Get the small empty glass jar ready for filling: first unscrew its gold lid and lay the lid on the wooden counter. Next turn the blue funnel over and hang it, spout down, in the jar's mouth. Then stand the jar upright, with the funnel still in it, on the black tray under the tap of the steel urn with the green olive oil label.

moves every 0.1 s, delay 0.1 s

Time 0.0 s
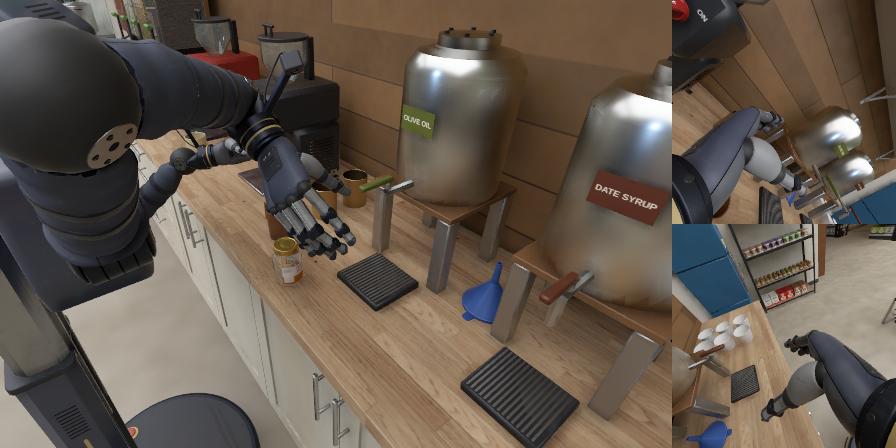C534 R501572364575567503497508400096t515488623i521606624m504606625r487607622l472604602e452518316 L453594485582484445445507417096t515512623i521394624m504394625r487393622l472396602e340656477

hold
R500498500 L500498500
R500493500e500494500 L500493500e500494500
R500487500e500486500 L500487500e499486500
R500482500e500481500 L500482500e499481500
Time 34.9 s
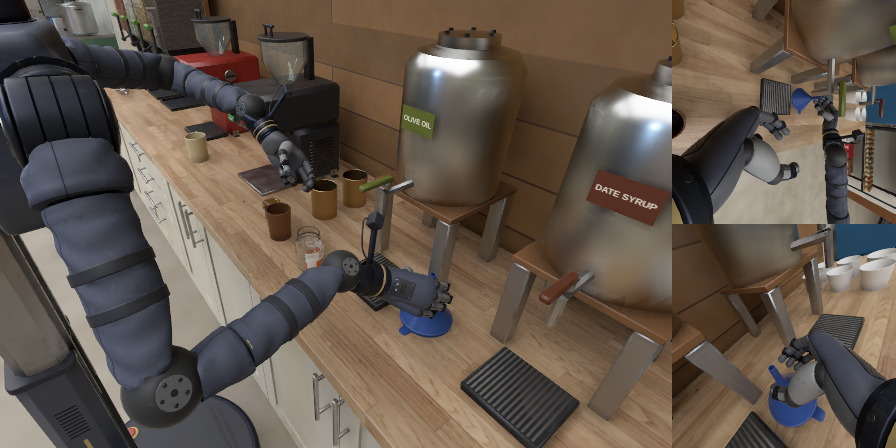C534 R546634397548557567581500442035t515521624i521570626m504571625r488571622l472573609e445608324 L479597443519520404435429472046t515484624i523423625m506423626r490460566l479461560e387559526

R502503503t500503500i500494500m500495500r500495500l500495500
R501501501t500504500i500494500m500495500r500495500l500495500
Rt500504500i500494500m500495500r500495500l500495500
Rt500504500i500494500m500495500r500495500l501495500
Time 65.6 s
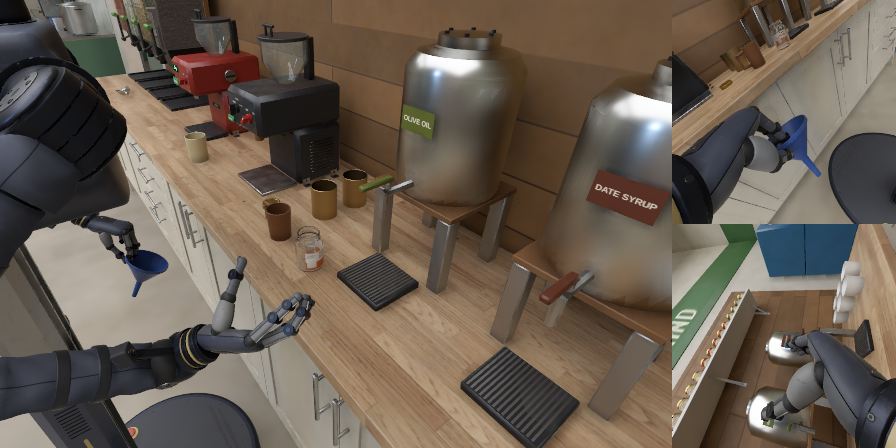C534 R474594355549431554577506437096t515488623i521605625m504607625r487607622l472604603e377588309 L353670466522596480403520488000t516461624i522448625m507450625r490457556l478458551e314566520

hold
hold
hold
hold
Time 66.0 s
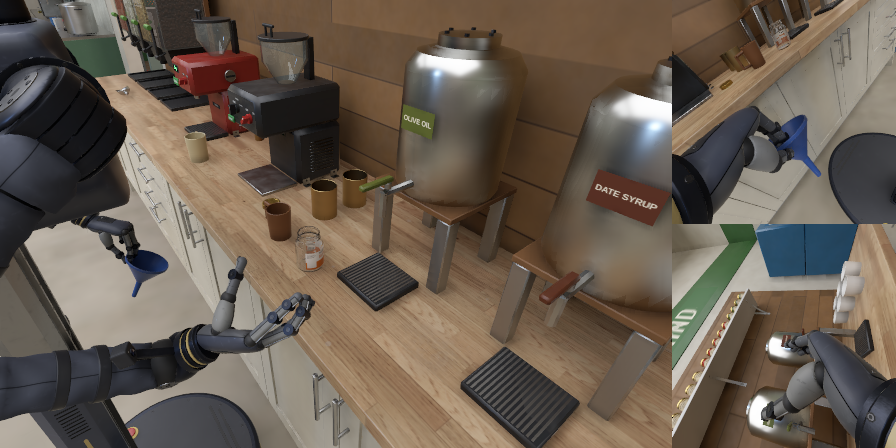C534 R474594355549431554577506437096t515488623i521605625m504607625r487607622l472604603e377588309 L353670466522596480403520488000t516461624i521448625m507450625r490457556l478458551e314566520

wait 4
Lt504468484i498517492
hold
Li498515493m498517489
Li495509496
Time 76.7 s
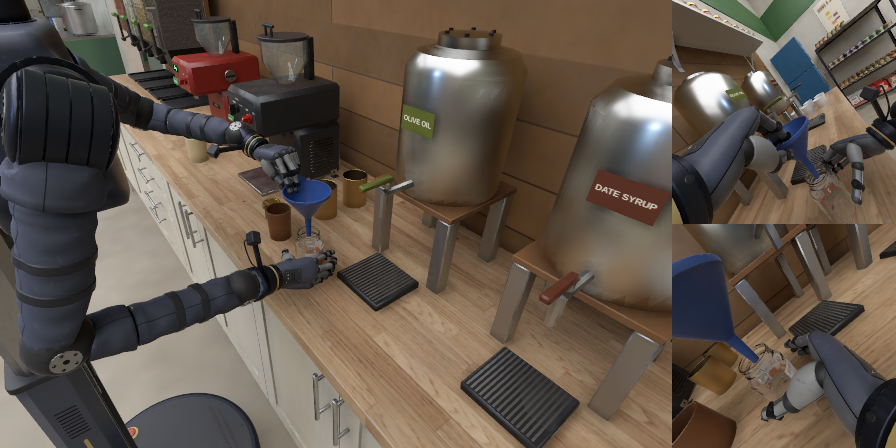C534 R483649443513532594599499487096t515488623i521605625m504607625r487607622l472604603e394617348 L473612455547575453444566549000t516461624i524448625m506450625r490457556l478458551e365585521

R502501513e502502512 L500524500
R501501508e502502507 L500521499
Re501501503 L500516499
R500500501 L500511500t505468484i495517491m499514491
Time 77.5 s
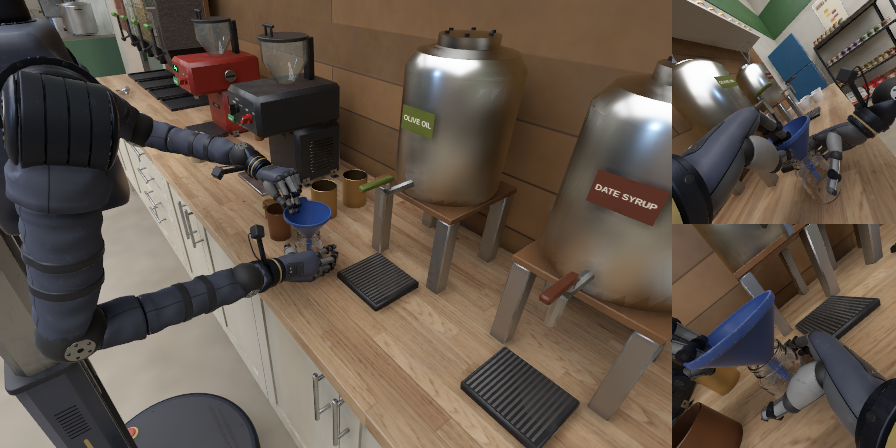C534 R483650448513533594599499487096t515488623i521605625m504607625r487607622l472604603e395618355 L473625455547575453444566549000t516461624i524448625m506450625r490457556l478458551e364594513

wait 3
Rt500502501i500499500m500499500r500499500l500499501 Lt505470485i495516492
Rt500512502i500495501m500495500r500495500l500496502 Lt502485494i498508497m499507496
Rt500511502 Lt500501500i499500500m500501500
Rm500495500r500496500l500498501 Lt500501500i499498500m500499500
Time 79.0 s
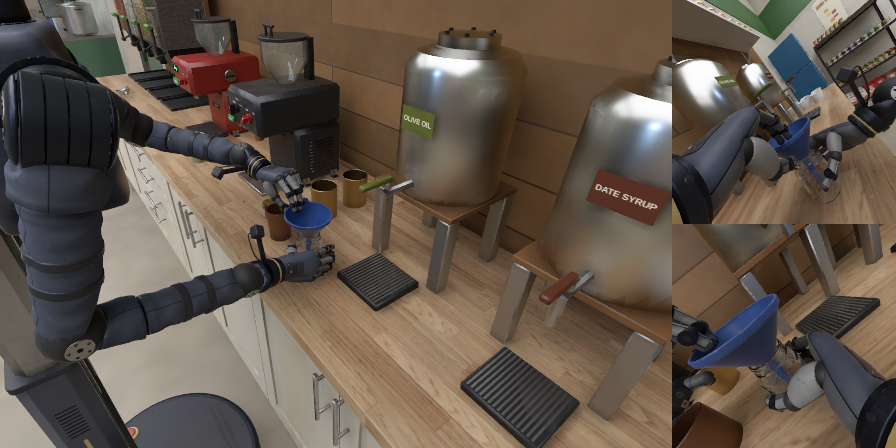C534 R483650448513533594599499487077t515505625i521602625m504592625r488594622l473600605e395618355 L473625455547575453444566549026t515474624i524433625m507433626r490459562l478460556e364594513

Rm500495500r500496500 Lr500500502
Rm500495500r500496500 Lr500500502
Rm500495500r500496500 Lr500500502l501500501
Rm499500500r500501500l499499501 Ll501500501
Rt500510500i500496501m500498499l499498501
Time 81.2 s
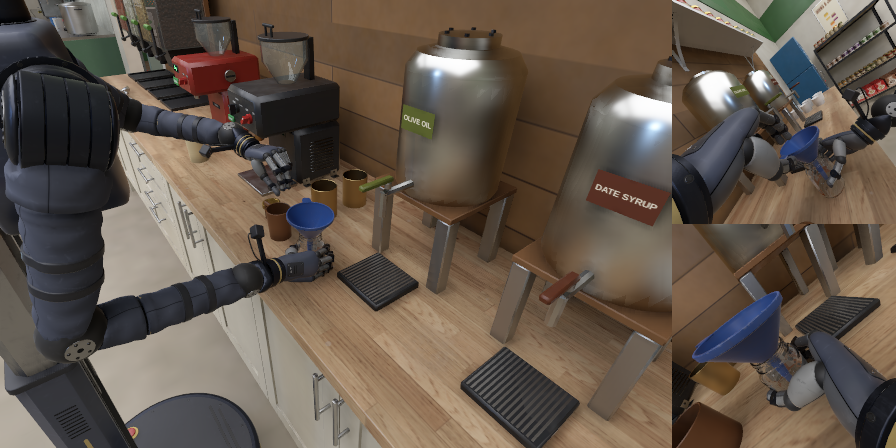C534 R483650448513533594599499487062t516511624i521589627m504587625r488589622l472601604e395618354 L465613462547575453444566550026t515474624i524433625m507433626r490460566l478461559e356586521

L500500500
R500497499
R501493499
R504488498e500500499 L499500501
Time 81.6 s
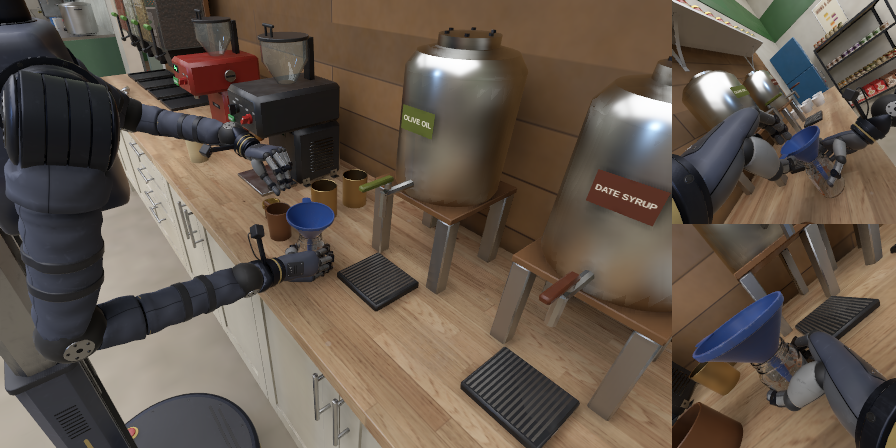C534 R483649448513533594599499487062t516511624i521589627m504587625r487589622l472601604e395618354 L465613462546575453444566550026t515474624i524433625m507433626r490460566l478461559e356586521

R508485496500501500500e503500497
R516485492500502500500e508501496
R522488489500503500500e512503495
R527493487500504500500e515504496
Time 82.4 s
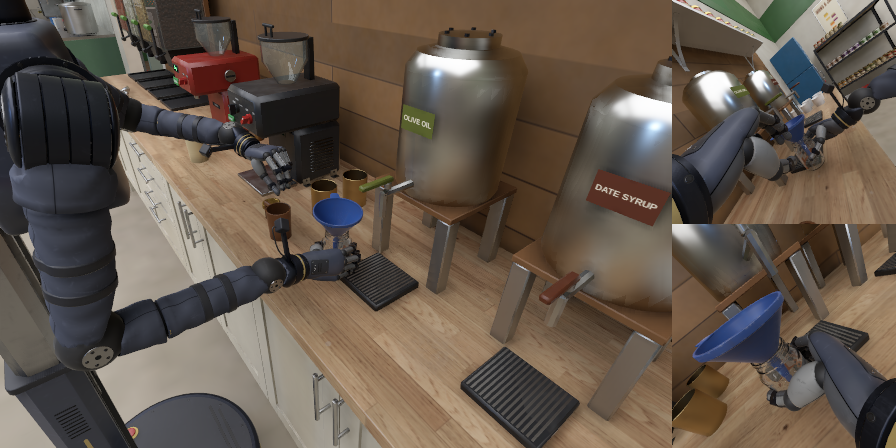C534 R501642440521533592598500478062t516511624i521589627m504587625r487589622l472601604e403619352 L465613463546575453444566550026t515474624i524433625m507433626r490460566l478461559e356586521

R526499489
R525500490
R525500490
R524500490m500483497l501485506
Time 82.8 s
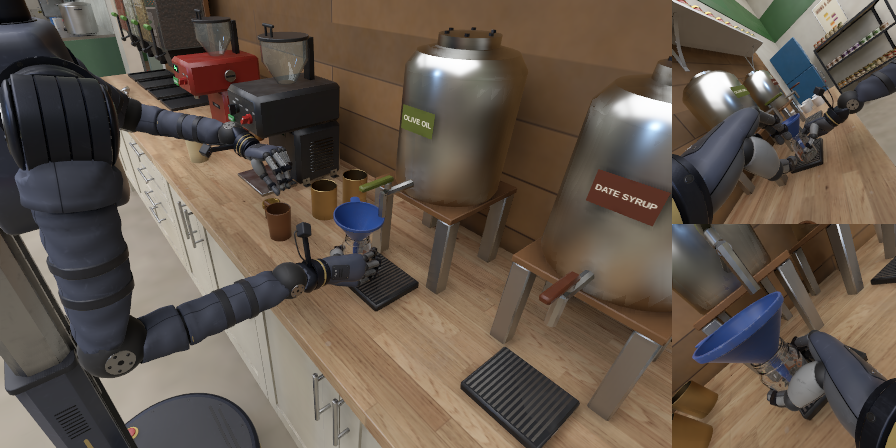C534 R513642435522533592597500476062t515511624i521589627m504587625r488589622l472602603e413620350 L465613463546575453444566550026t515474624i524433625m507433626r490460566l478461559e356586521

R524499490
R521500491
R518502492
R512503495
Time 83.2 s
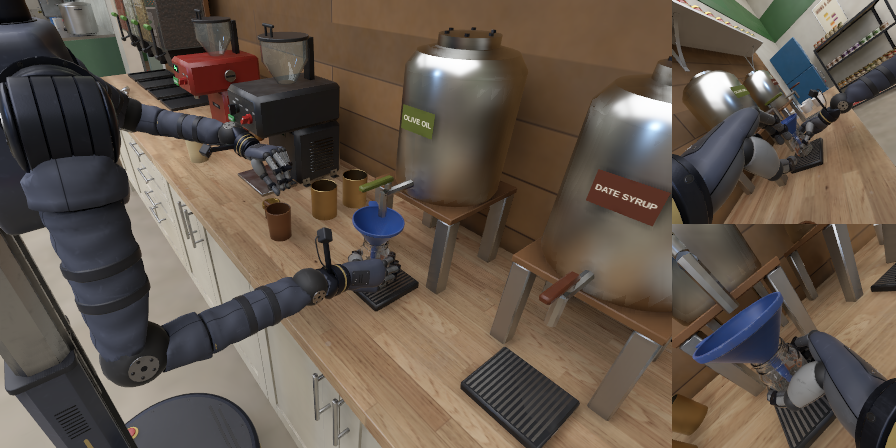C534 R523643431522533592597500476062t515511624i521589627m504587625r488589622l473587609e423620345 L465613463546575453444566550026t515474624i524433625m507433626r490460566l478461559e356586521

R506504497
R501503500
R500502500
hold
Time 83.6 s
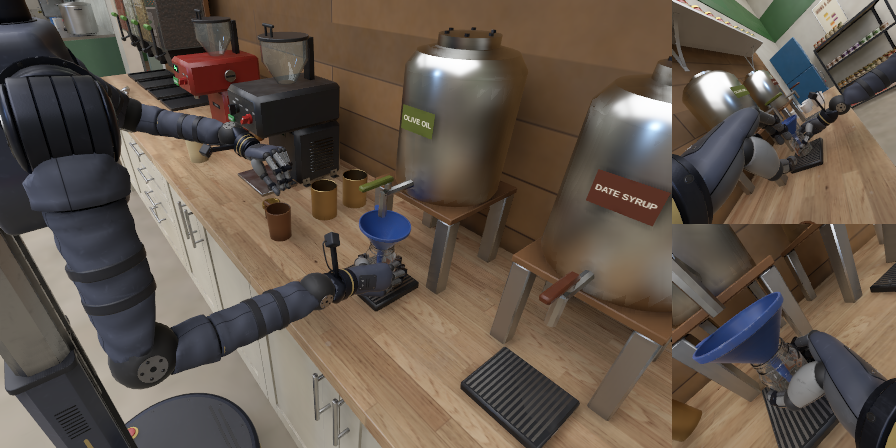C534 R525644430522533592597500476062t515511624i521589627m504587625r488589622l473587609e427619344 L465613463546575453444566550026t515474624i524433625m507433626r490460566l478461559e356586521

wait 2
R499500500t500513499i500498500m500491499r500498500
Rt500499500i500499500m500499500r500499500
Rt500499500i500502500m500501500r500502500l500502500
Rt500498500i500503501m500503500r500503500l500503500
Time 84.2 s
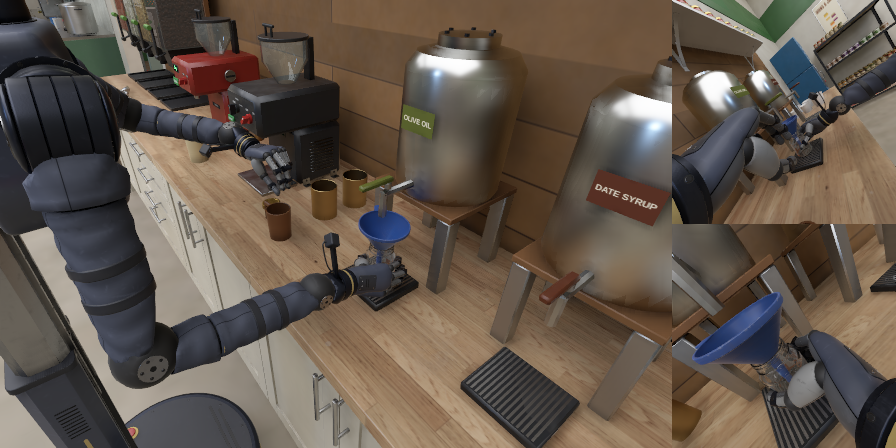C534 R525645430522533592597500476064t515509625i520588627m504588625r488589622l473587609e427619344 L465613463546575453444566550026t515474624i524433625m507433626r490460566l478461559e356586521

Rt500498500i500505501m500504500r500505500l500503499
Rt501489500i500508499m500508500r500508500l500508497
Rt501480498i500510497m500514500r500512500l500512495
Rt501481497i500512496
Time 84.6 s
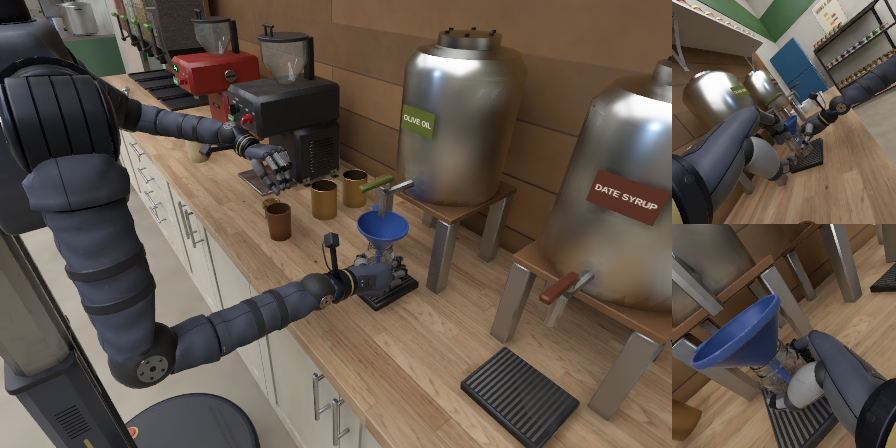C534 R525645430523533592597500476074t515504625i521594628m504592626r488594622l473590609e427619344 L465613463546575453444566550026t515474624i524433625m507433626r490460566l478461559e356586521

Rt500491499i501508498r500507500l499508496
Rt500499500
hold
Rt500502501
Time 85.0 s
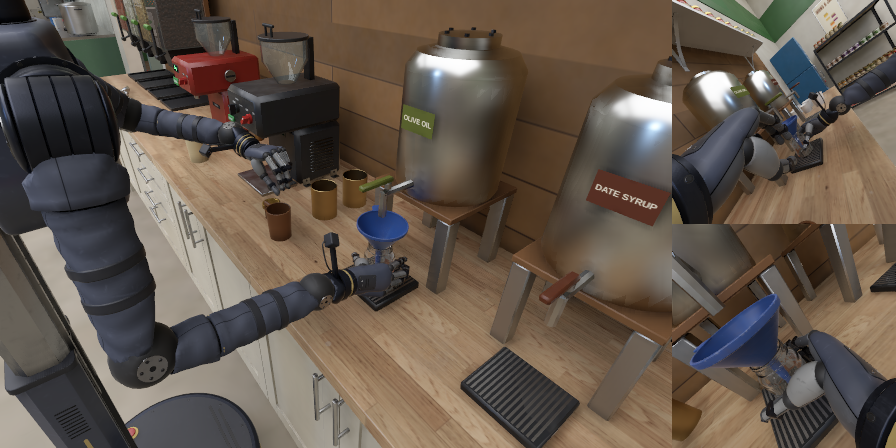C534 R525645430522533592597500476096t515487623i521604625m503604626r488605622l472602604e427619344 L465613463546575453444566550026t515474624i524433625m507433626r490460566l478461559e356586521

hold
Ri500499500
hold
hold
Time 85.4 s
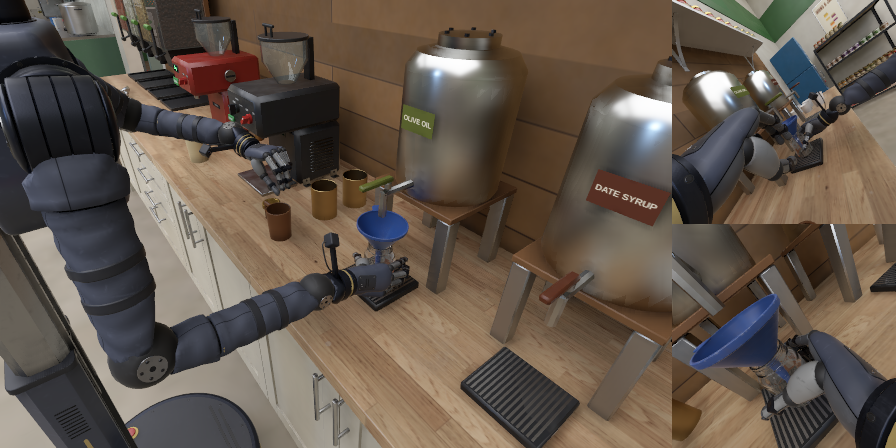C534 R525645430522533592597500476096t515489623i521604625m503604625r488605622l472602603e427619344 L465613463546575453444566550026t515474624i524433625m507433626r490460566l478461559e356586521

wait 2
R499499496
R498499491
R496498484
R495497477
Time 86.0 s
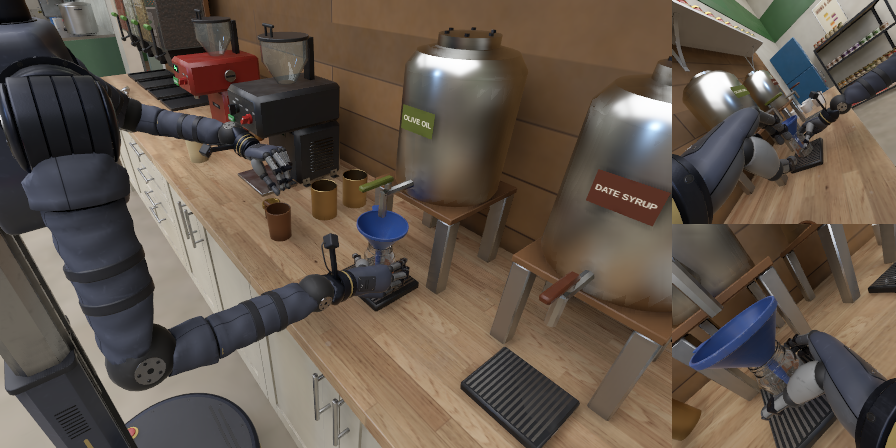C534 R525644428522533592597500476096t515489623i521604624m503604625r488605622l472602603e427619343 L465613463546575453444566550026t515474624i524433625m507433626r490460566l478461559e356586521

R493496470
R492494465
R491491461
R491488457
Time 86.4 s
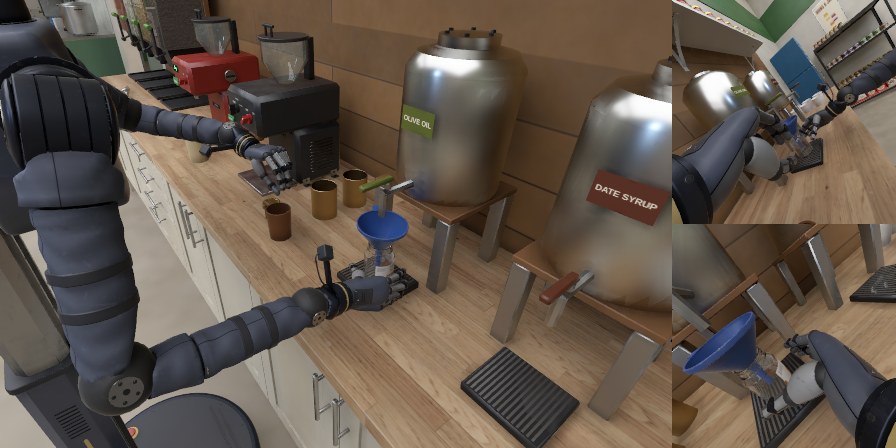C534 R522643415523533592597500476096t515489623i521604624m503604625r488605622l472602603e424615331 L465613463546575453444566550026t515474624i524433625m507433626r490460566l478461559e356586521

R492489461
R494492472
R497495485
R499498495
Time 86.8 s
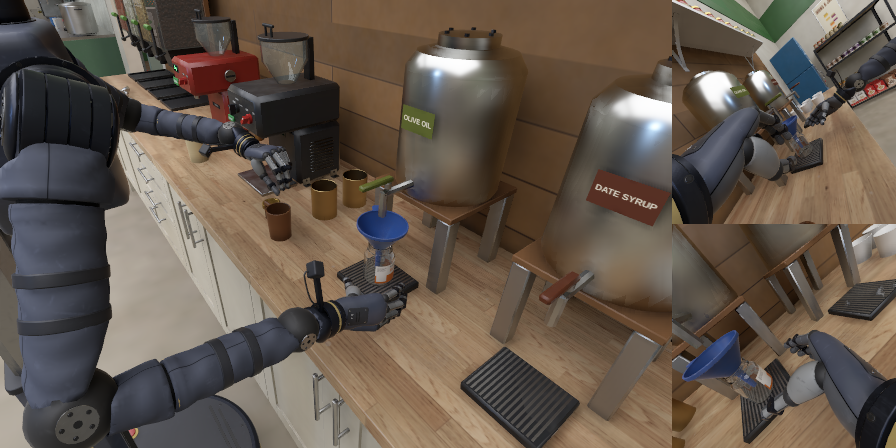C534 R518638399523533592597500476096t515489623i521604624m503604625r488605622l472602603e420607315 L465613462546575453444566550026t515474624i524433625m507433626r490460566l478461559e356586521

hold
R500501500
hold
hold
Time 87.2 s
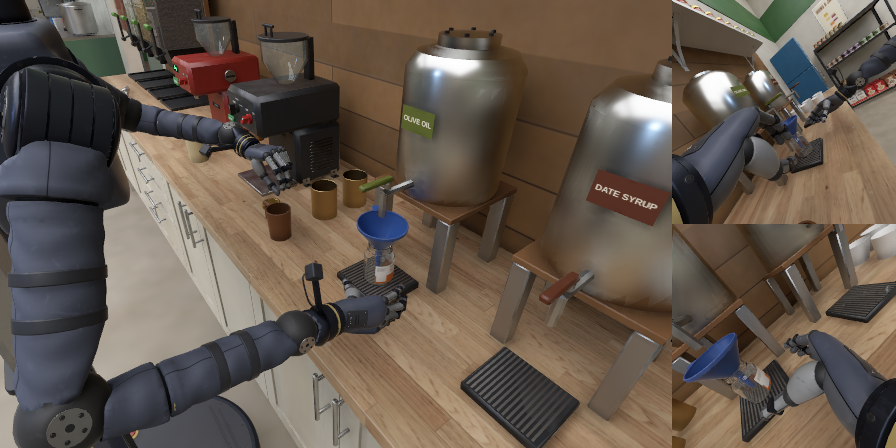C534 R518638398522533592597500476096t515489623i521604624m503604625r488605622l472602603e420606314 L465613463546575453444566550026t515474624i524433625m507433626r490460566l478461559e356586521

hold
hold
hold
hold
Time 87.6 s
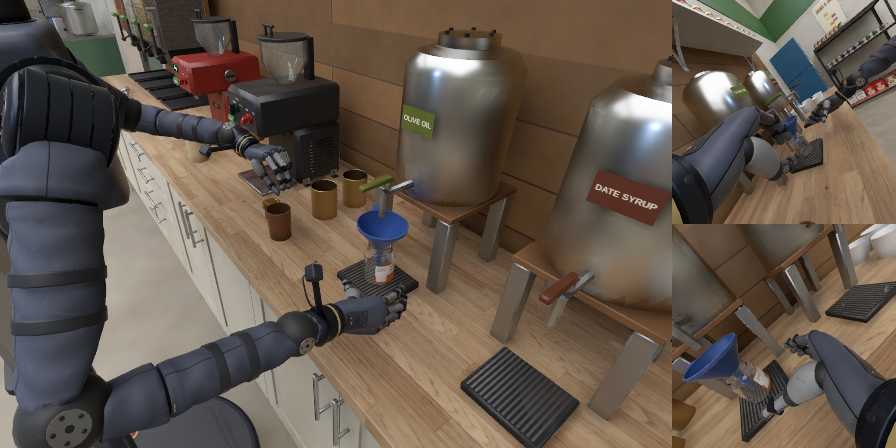C534 R518638398522533592597500476096t515489623i521604624m503604625r488605622l472602603e420606314 L465613463546575453444566550026t515474624i524433625m507433626r490460566l478461559e356586521

hold
hold
hold
hold
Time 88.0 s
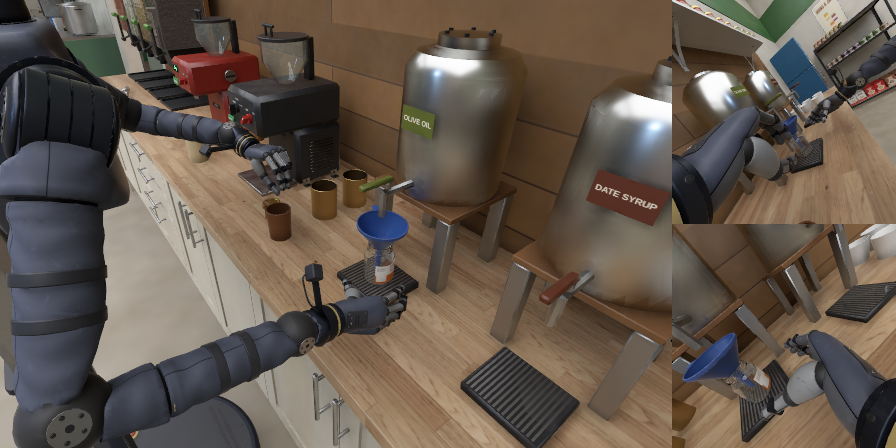C534 R518638398522533592597500476096t515489623i521604624m503604625r488605622l472602603e420606314 L465613463546575453444566550026t515474624i524433625m507433626r490460566l478461559e356586521

done
